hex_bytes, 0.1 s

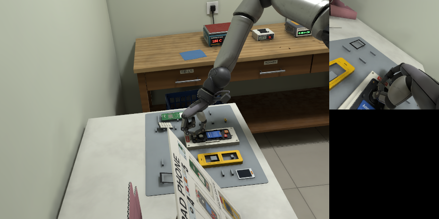R 42 568 804, 2 95 -31, -100 0 -7, 1, tips 15 29 91, 16 47 92, 6 37 54, -8 36 48. Base. Camera 1418, -5 50 87, 100 9 0

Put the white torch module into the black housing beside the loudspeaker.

7FB7FD803800800800FFF800800800800800800800800800800800800800800800
